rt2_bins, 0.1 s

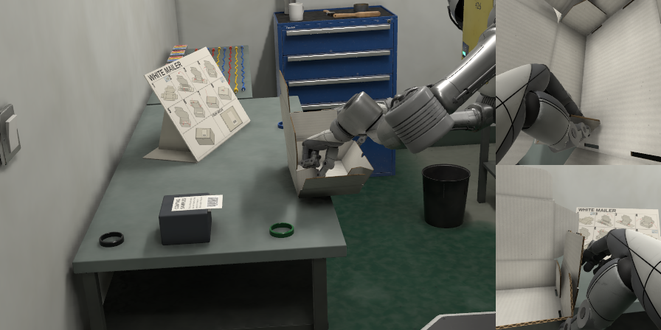R 442 -142 959, 65 37 -66, 75 -42 50, 84, tips 10 1 134, 24 102 135, 7 101 135, -11 102 131. L 548 79 914, 31 20 -93, -61 79 -2, 0, tips 17 -41 133, 18 -53 134, 7 -48 68, -11 -47 60. Base. Camera 686 1708 1580, 2 -94 -35, -100 1 -6

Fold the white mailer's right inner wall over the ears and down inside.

0 129 130 128 128 129 126 76 127 121 128 129 125 128 128 125 128 128 125 128 128 128 128 128 128 128 255 128 128 128 128 128 128 128 128 128 128 128 128 128 128 128
